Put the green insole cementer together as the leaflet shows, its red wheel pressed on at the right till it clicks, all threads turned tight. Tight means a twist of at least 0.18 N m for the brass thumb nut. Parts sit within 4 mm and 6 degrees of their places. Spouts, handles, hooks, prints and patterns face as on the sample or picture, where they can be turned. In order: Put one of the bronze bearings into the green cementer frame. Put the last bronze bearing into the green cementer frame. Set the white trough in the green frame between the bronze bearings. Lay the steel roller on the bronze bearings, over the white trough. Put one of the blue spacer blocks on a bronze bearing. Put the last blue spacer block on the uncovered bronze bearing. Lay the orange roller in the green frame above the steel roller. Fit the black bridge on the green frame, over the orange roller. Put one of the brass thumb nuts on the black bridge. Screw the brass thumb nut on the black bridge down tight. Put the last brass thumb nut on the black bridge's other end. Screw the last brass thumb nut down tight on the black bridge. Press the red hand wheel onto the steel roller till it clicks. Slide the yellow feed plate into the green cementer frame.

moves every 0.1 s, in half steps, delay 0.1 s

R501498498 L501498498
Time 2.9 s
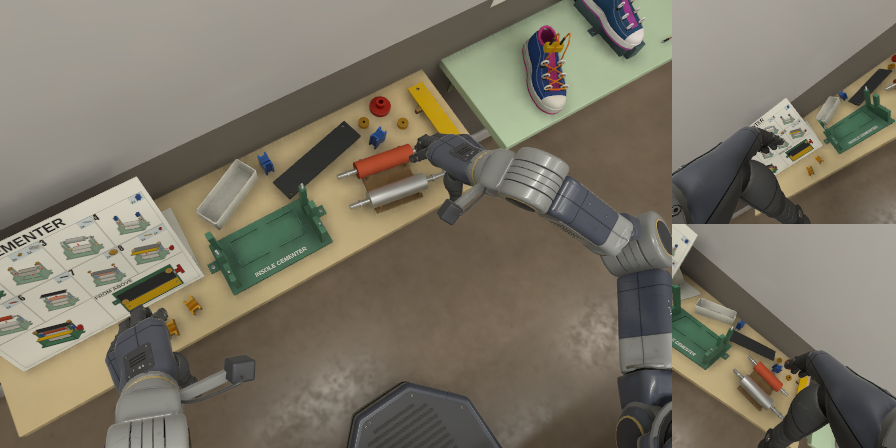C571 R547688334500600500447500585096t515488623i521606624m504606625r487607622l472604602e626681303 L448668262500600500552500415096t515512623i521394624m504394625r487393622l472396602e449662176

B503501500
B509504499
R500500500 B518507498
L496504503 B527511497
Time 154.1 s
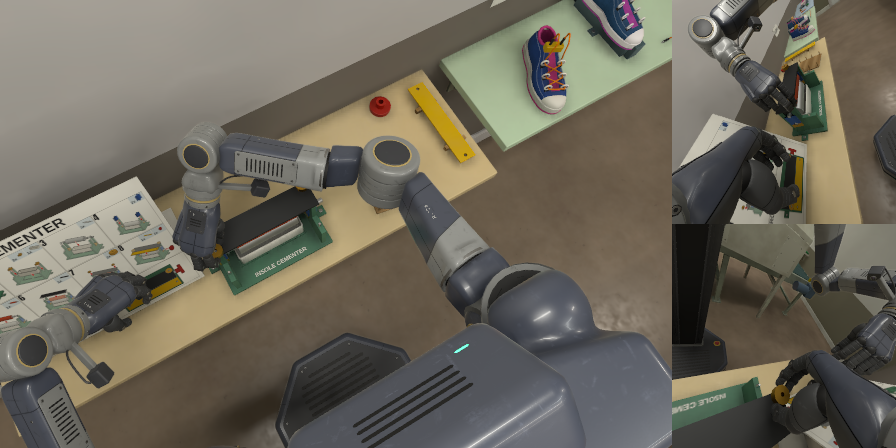C571 R446725314500600500472500404021t515530624i524566626m506566625r490541565l479539559e525674332 L413718284500600500449500414034t515478625i521429626m504429626r488428622l473426609e416703198

Rt503528488i498482494m499482493
Rr500500497l501500497
Rt503520493i498487496m500488495r499500497l501501498
Rt503521492i497487496m500487495l501501498
Rt503524490i497485495m500486494r500500497l500500498
Rt504528489i498483495m500485494l500500498
R504498500500504500500r500501497l500500498
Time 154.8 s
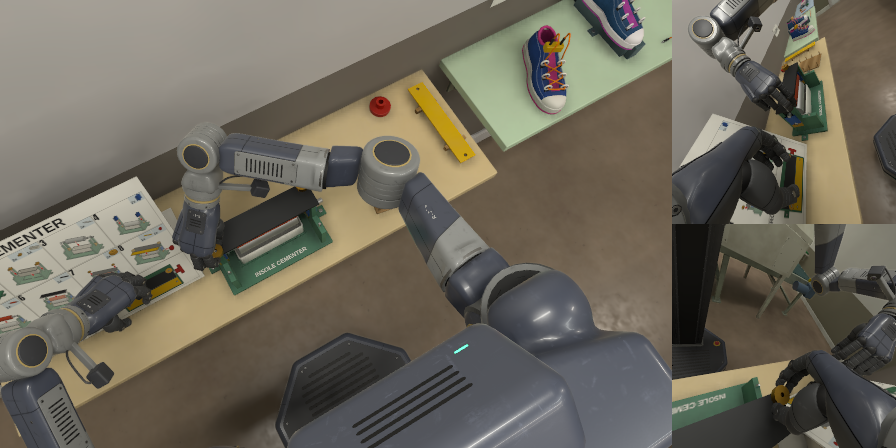C571 R446725314500600500472500404019t515531624i524565625m506564625r490540560l479540554e525675332 L413718284500600500449500414034t515478625i521429626m504429626r488428622l473426609e416703198

R504498500500528500500l500501498
R504498500502554501500
R504498500502564501500r500501499l500501499e560512524
R504498500500566500500
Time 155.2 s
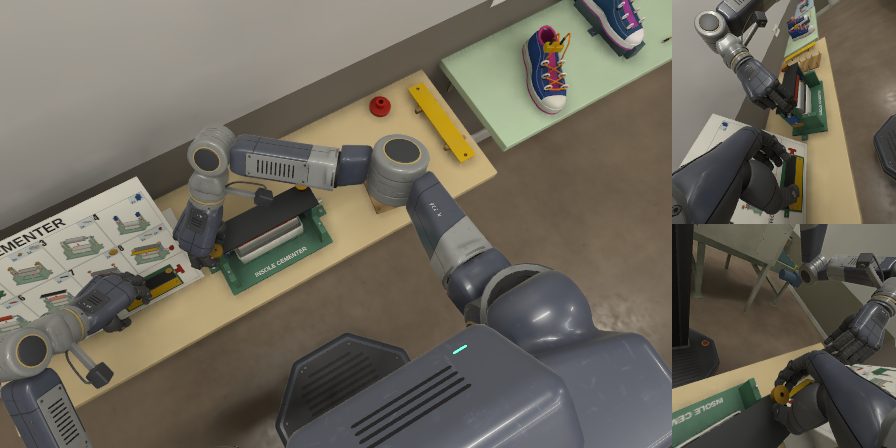C571 R446725314500600500447500415018t514531624i525564626m507564625r490541557l478541552e535677335 L413718284500600500449500414034t515478625i521429626m504429626r488428622l473426609e416703198

R504498500500566500500
R504498500500566500500t506528489m498484493r499501499l500501499e544498515
R502498501500566500500
R502498501502568501500t508528489i496486495
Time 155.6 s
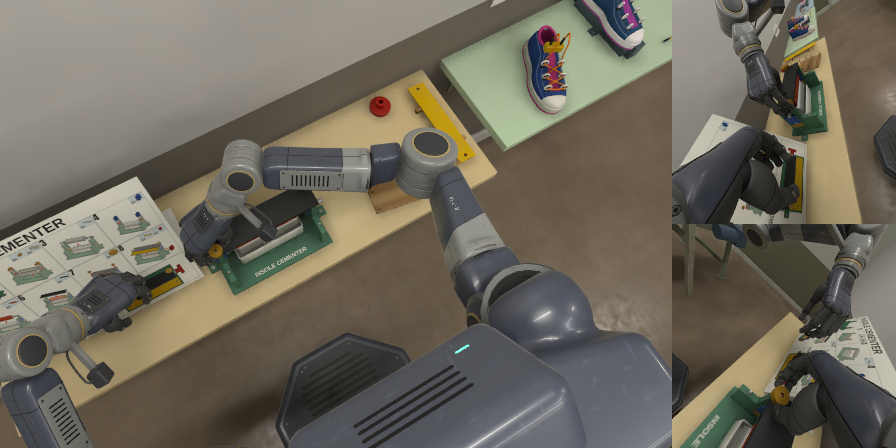C571 R446725313501600500413501450018t512531624i525563625m506564626r490542556l478542551e545677339 L413719284500600500449500414034t515478625i521429626m504429626r488428622l473426609e416703198

R502498501502568501500
R501498503500566500500t510528489
R503498504500566500500e495488502
R503498504502568501500t512529488
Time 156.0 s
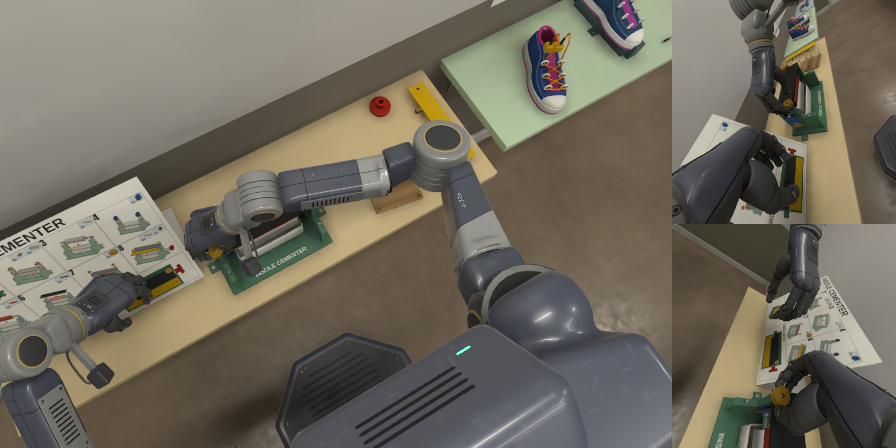C571 R446725313501600500400501492018t510531624i524563625m506564626r489543556l478542551e547676340 L413718283500600500449500414034t515478625i521429626m504429626r488428622l473426609e416703198

R502498505502568501500
R504498500500494500500t514530488m499483492
hold
Rt515530488m499482492
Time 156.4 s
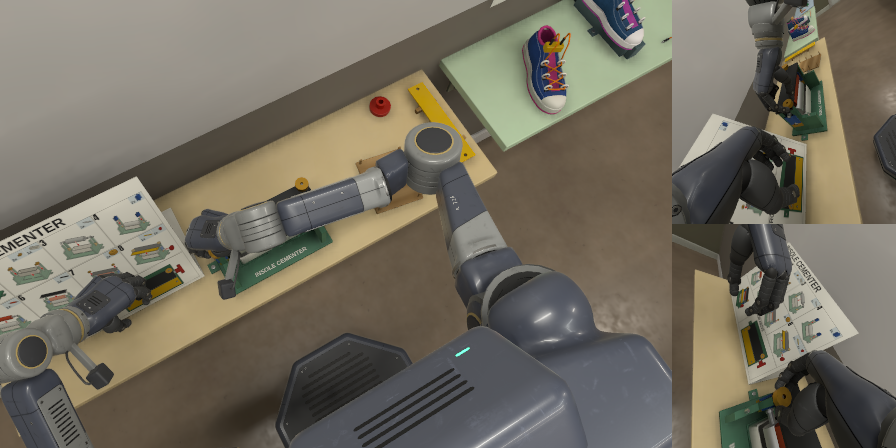C571 R446725313500600500401500514019t511530624i524562625m506565626r489543556l478542551e546675340 L413719283500600500449500414034t515478625i521429626m504429626r488428622l473426609e416703198

hold
hold
R503500502501534498500
R503500502500562500500e467506489
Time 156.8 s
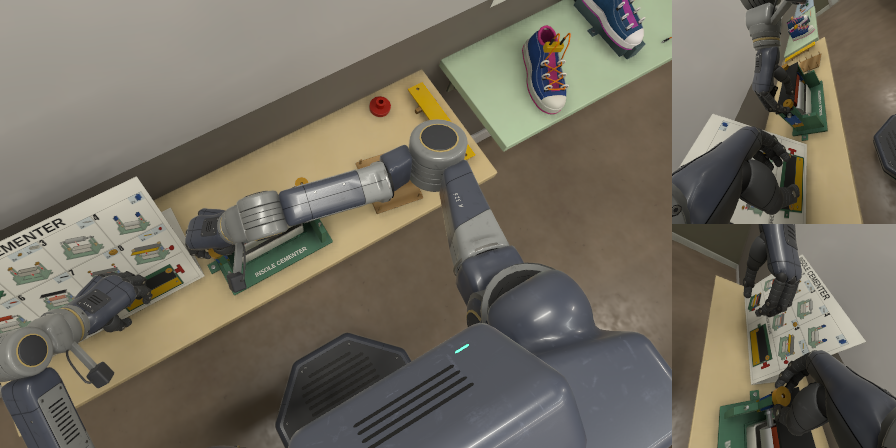C571 R446725313500600500401500517019t512530624i524563625m505565626r489543556l478542551e544676339 L413718284500600500449500414034t515478625i521429626m504429626r488428622l473426609e416703198

R503498502500546500500
R505498503500518500500t515530487
hold
Rt518530487
